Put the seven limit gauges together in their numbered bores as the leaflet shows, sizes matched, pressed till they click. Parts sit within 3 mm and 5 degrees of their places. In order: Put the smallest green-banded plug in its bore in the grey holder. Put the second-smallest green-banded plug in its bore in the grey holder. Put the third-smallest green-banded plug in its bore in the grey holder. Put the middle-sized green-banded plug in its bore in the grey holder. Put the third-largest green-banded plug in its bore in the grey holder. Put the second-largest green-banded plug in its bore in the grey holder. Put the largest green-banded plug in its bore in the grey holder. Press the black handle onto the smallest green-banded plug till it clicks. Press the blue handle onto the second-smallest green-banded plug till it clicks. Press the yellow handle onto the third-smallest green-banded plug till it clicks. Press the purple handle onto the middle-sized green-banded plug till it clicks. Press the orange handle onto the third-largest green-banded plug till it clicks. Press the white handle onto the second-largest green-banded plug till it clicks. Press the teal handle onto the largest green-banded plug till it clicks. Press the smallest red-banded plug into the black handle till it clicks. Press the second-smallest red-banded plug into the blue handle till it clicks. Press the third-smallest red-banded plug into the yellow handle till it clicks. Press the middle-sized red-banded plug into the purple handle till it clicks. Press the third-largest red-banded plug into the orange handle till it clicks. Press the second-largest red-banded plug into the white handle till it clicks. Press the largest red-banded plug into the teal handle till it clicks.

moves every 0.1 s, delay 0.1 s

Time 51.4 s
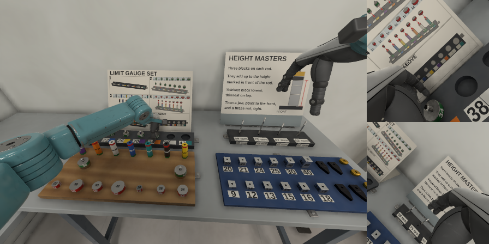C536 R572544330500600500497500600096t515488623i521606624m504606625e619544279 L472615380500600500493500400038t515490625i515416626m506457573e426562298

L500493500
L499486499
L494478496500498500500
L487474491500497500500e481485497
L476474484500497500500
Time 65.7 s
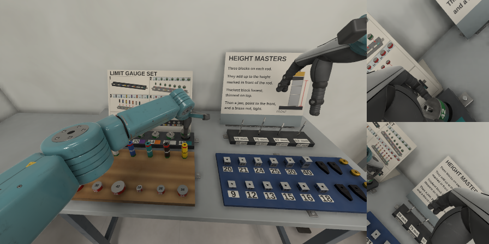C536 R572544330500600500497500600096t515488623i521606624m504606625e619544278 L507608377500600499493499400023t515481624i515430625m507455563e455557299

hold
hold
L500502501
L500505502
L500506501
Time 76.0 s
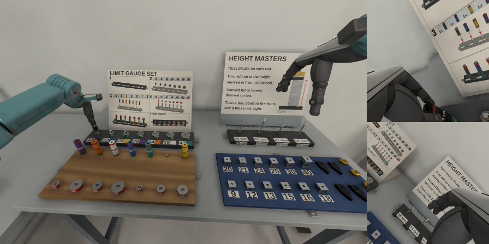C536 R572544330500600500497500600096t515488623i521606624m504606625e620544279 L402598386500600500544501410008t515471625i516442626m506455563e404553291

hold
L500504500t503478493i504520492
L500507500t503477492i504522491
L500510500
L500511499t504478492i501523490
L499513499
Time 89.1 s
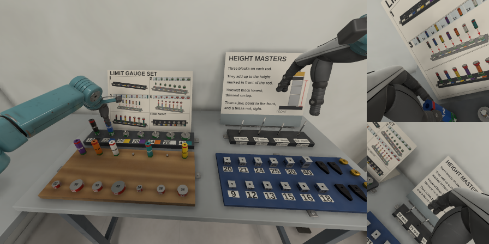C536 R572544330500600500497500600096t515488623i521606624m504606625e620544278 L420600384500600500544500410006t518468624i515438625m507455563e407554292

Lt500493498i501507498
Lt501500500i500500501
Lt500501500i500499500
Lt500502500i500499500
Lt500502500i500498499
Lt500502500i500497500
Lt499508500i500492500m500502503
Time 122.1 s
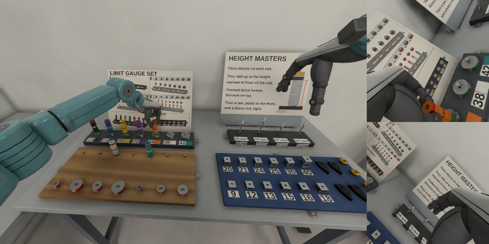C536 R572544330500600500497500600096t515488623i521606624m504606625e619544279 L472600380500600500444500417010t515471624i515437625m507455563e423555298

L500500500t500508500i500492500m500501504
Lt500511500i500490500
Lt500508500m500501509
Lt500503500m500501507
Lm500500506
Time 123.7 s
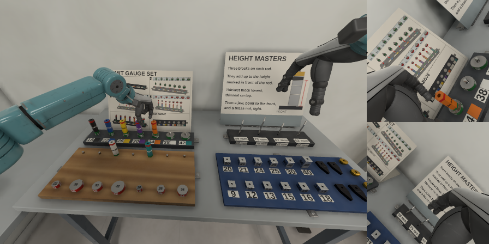C536 R572544330500600500497500600096t515488623i521606624m504606625e619544278 L463591374500600501460501408024t515480624i515426625m507457574e413551295

L461506471499487500500e460499475
L462507471499487500500
L463506473499486500500
L467506475499486500500
L473505480499489500500
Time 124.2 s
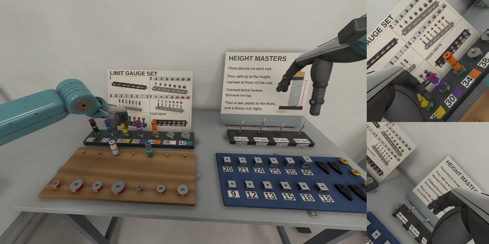C536 R572544330500600500497500600096t515488623i521606624m504606625e620544279 L443594359500600501484501401024t515480624i515426625m507457574e392551282

L479505485499493500500
L487504490500496500500
hold
L499501499
hold
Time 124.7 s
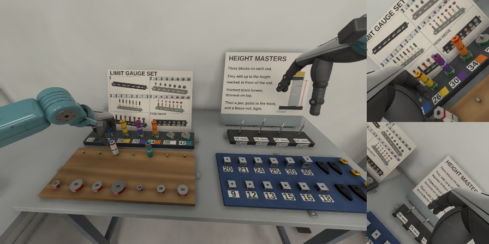C536 R572544330500600500497500600096t515488623i521606624m504606625e619544279 L435596354500600501494501400024t515480624i515426625m507457574e385552274

hold
L500508500t500497500i500503500
L501515500t500495500i500505500
L501518500t500495500i500505500
L500515500t500495500i500505500
L500511500t500496500i500505500
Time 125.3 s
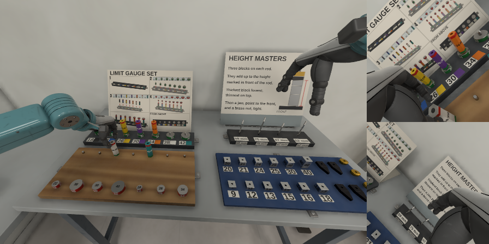C536 R572544330500600500497500600096t515488623i521606624m504606625e619544279 L436601354500600500493500400018t515476624i515430626m507457574e385555274

L500506500t500496500i500505500
L500503500t500496500i500505500
Lt500495500i500506500
Lt500495500i500506500
Lt499500500i500504500
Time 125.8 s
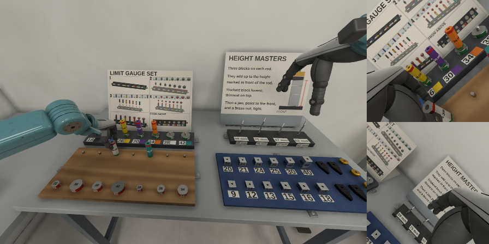C536 R572544330500600500497500600096t515488623i521606624m504606625e619544279 L436604354500600500493500400009t515471625i516437626m507457574e385556274

Lt500496498i501505498
Lt501490497i502509497m500500497
Lt501485495i502512495
L500499500t501486496m500500497
L500493500i501512496m500500497
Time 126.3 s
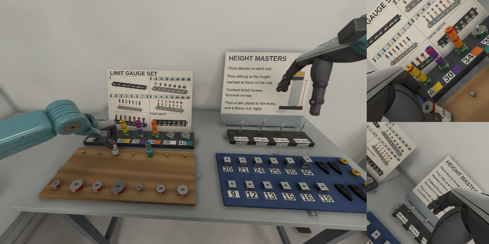C536 R572544330500600500497500600096t515488623i521606624m504606625e619544279 L436604354500600500493500400007t515470624i516440625m507457572e385556274

L502486501500501500500m500500497
L509482505500505500500m500500497e504490506
L519481509500509500500
L531484515500511500500i502513496m500500497
L541488520500511500500
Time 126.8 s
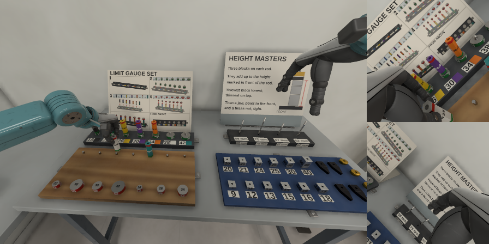C536 R572544330500600500497500600096t515488623i521606624m504606625e620544279 L439598355500600500487500401006t515469624i515439625m507456568e387553277

L546491522500511500500
L546491522500511500500m500500497
L546491522500511500500e537494525
L546492522501511500500e539493523
L546495522501512500500m500499499
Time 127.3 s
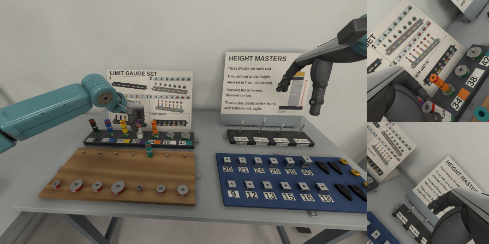C536 R572544330500600500497500600096t515488623i521606624m504606625e620544279 L462592366500600499467499406006t515469624i515440625m507456564e404551291

L545499522500512500500
L542501520500511499500
L537503517501510499500
L528506513501508500500
L519508509501505500500
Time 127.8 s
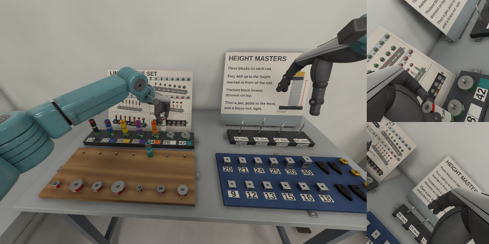C536 R572544330500600500497500600096t515488623i521606624m504606625e619544279 L485592376500600499448500414007t515469624i515440625m507455563e428550299

L509506505
hold
hold
hold
hold
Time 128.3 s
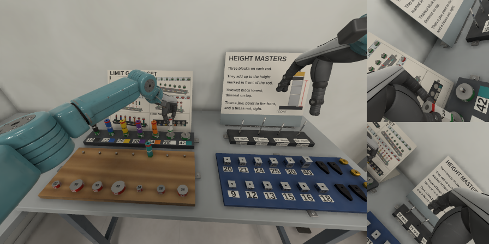C536 R572544330500600500497500600096t515488623i521606624m504606625e620544279 L490594379500600500445500417007t515469624i515440625m507455563e435551300

L500504501
L500507501
L500508501
L500507500
L500506500
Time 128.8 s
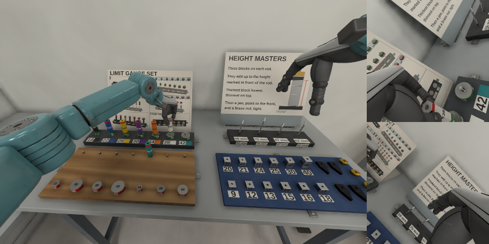C536 R572544330500600500497500600096t515488623i521606624m504606625e619544278 L490596379500600500445500417007t515469624i515440625m507455563e435553300

L500505500
hold
hold
hold
L500504500t503481494i503518493
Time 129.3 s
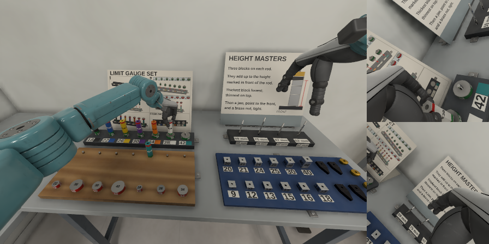C536 R572544330500600500497500600096t515488623i521606624m504606625e619544279 L490598379500600500445500417007t515469624i515440625m507455563e435554300

L500508500t503480493i504520492
L500510500t503479493
L500511500
L499513500
L499514500i501520492
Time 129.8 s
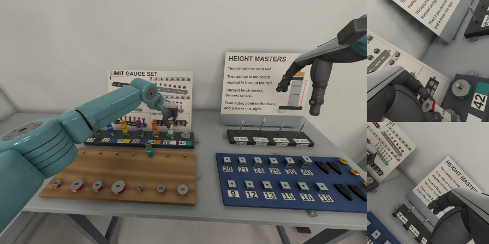C536 R572544330500600500497500600096t515488623i521606624m504606625e620544279 L490600380501600501445501417006t516469624i518440625m507455563e435555301

hold
L500512500
L499506501
L499500501
L500496501
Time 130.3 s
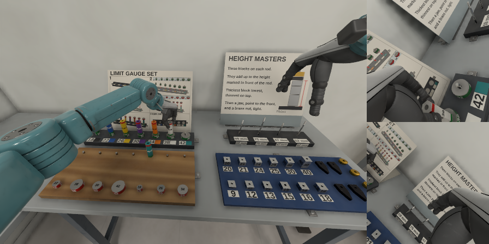C536 R572544330500600500497500600096t515488623i521606624m504606625e620544279 L490600379501600501445501417007t515470624i516441625m507455563e435555301

L500494500
hold
L500496500t502479493
hold
hold
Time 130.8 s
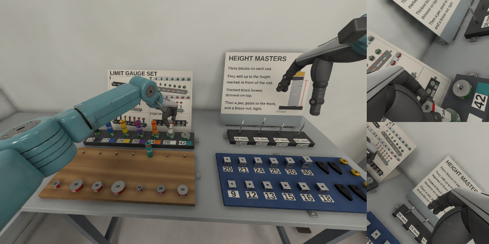C536 R572544330500600500497500600096t515488623i521606624m504606625e619544279 L490599379500600500445500417006t515469624i516440625m507455563e435554300

hold
L500502500t501482494i503518493
L500505500t501483495i503517494
Lt501484495i503515494
Lt501485496i502515495
Li502514495
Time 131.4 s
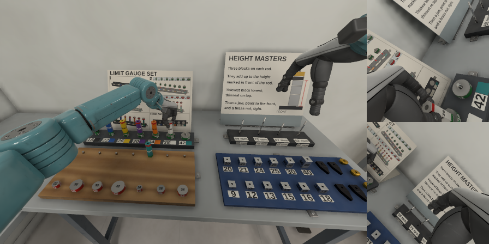C536 R572544330500600500497500600096t515488623i521606624m504606625e619544279 L490600379500600500445500417007t515469624i516440625m507455563e435555300

L500501500t501486496
hold
Li502513495
Lt501490497i502510497
Lt500496499i500503499
Lt500501500i500499500
Lt500501500i500499500
Lt500502500i500498500
Lt500502500i500498500
Lt500505500i499493500m500500502
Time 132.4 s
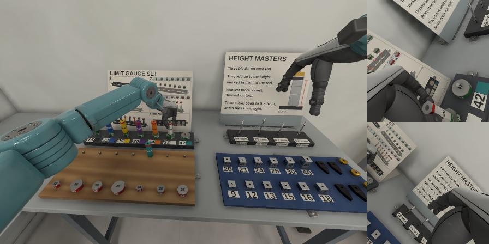C536 R572544330500600500497500600096t515488623i521606624m504606625e619544279 L490600379500600500445500417011t515473624i516438625m507455563e435555300

Lt500510500i499489500
Lm500501507
Lt501504500i500494500m499500506
Lm499500506
Lm499500505
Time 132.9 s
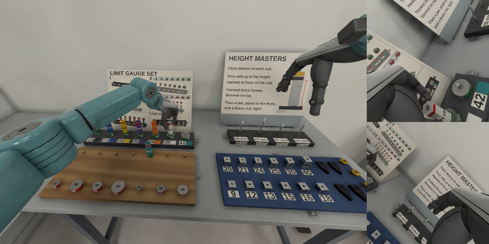C536 R572544330500600500497500600096t515488623i521606624m504606625e619544279 L490600379500600500445500417025t515482624i515427625m506456569e435555300

Lt500499500m500501504
Lm500500502
L500499500m500500501
L500493500e500493501
L500487499500499500500m500500501e498489501
L497480496500494500500
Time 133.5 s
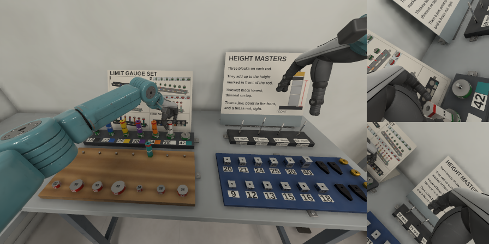C536 R572544330500600500497500600096t515488623i521606624m504606625e620544278 L490599379500600500445500417024t515480624i515426625m506457574e435554300

L493478490500487500500
L484484478500484500500
L477494467500483500500
L473503462500483500500
L474507461499483500500
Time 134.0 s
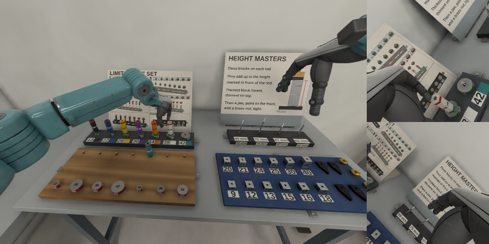C536 R572544330500600500497500600096t515488623i521606624m504606625e620544278 L484591371500600501464501407024t515480624i515426625m506457574e422549298

L476509464499484500500
L479508469499484500500e475500488
L484509476499488500500
L488508483499493500500
L493505491499497500500
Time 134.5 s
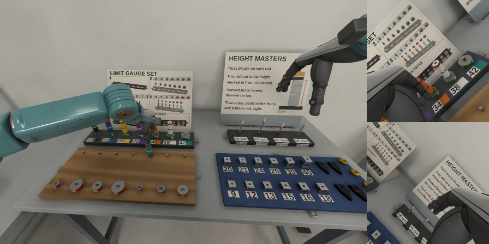C536 R572544330500600500497500600096t515488623i521606624m504606625e620544279 L472595354500600501491501400024t515480624i515426625m506457574e406550292

hold
hold
L501500500
hold
hold
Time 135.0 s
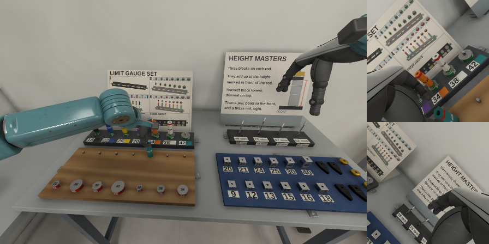C536 R572544330500600500497500600096t515488623i521606624m504606625e619544279 L470596351500600500493500400024t515480624i515426625m506457574e404551291

L500508500t500497500i500503500
L500515500t500495500i500505500
L500518500t500495500
L500515500t500495500i500505500
L500511500t500496500i500505500
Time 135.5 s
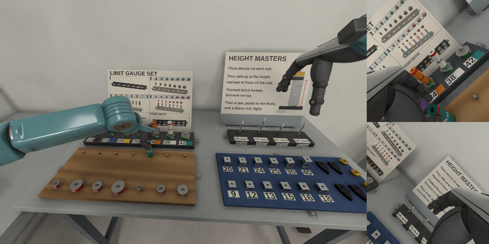C536 R572544330500600500497500600096t515488623i521606624m504606625e619544279 L470602351500600500493500400017t515476624i515430625m506457574e404553290

L500506500t500496500i500505500
L500503500t500496500i500505500
Lt500496500i500505500
Lt500496500i500505500
Lt500496500i501506500
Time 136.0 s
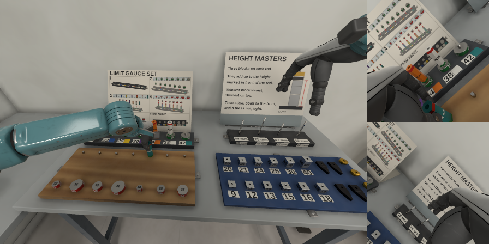C536 R572544330500600500497500600096t515488623i521606624m504606625e619544279 L470604351500600500493500400009t515471625i515437626m506457574e404555290

Lt500497499i501504499
Lt500492497i501508497m500500498
Lt501487496i502512496m500500497
L500499500i501512496
L500494500t501486496i502512496m500500497
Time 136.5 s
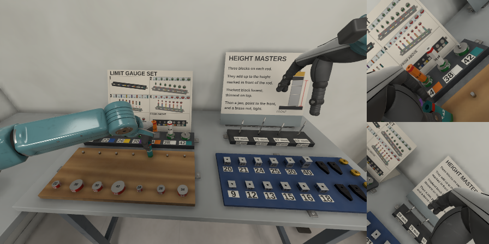C536 R572544330500600500497500600096t515488623i521606624m504606625e619544279 L470604351500600500493500400006t515469624i516439625m506456572e404555290

L501487501m500500497
L507482505500505500500m500500497
L515481511500511501500m500500497
L525486518500513500500e521490512
L534491524500513500500m500500497
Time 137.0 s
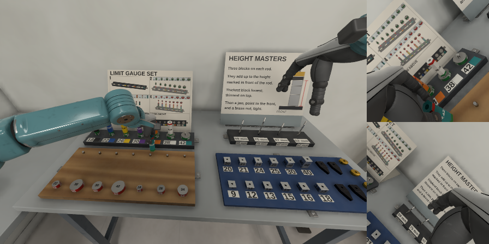C536 R572544330500600500497500600096t515488623i521606624m504606625e620544279 L475597355500600500483500401006t515469624i516439625m506456568e406552292

L538494528500514500500
L539494528500514500500m500500497
L538494528501514500500
L537494528501513500500m500499497
L535495526501513499500
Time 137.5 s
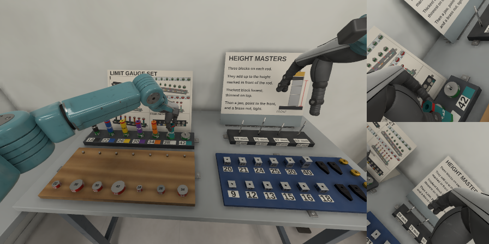C536 R572544330500600500497500600096t515488623i521606624m504606625e619544279 L494594368499600499460499409006t515469624i516439625m506456564e426550299

L531496523501513499500
L523501517501510500500
L516504512501506500500e532497499
L508504506t502487497e516497500
hold
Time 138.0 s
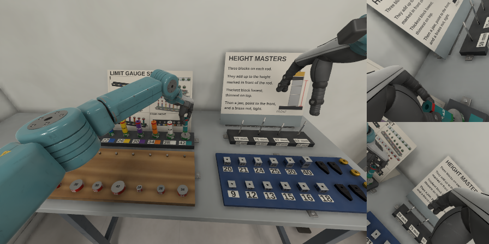C536 R572544330500600500497500600096t515488623i521606624m504606625e619544279 L507594378500600500444500417007t515469624i516439625m506455563e449549301

hold
L500500501
hold
hold
hold
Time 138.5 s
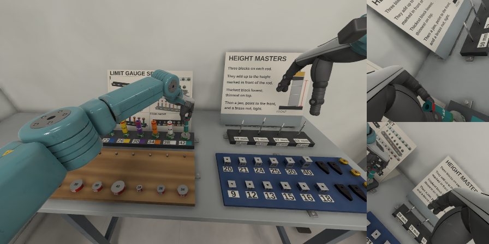C536 R572544330500600500497500600096t515488623i521606624m504606625e619544279 L507594378500600500445500417007t516469624i516439625m506455563e450549300

L499504500
L499507500
L499508500
L500506500
L500505500
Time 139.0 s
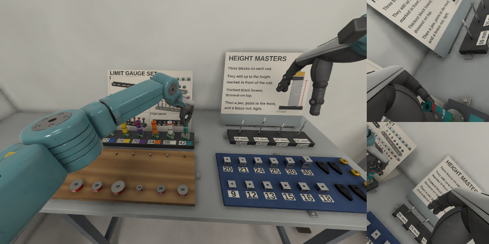C536 R572544330500600500497500600096t515488623i521606624m504606625e619544279 L507597378500600500445500417007t516469624i516439625m506455563e450550300

L500505500
L500503500
hold
hold
L500504500t503485495i502515495
L500508500t503480493i503519493
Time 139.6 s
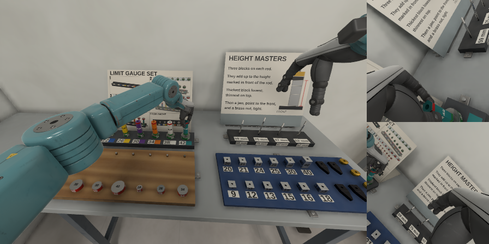C536 R572544330500600500497500600096t515488623i521606624m504606625e619544279 L507598378500600500445500417007t516469624i516439625m506455563e450551300

L500510500i503520492
L500510500t502479493i503521492
L500512500
L499513500
L499513500t501479493
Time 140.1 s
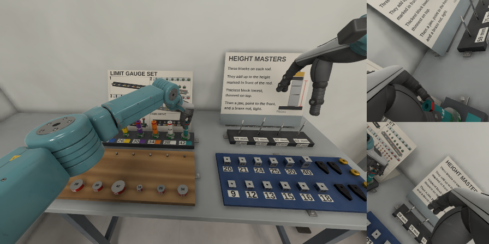C536 R572544330500600500497500600096t515488623i521606624m504606625e620544279 L507600378501600501445501417006t516469624i516440625m506455563e450553301

L499512501
L499506501
L499499501
L500496501
L500494500
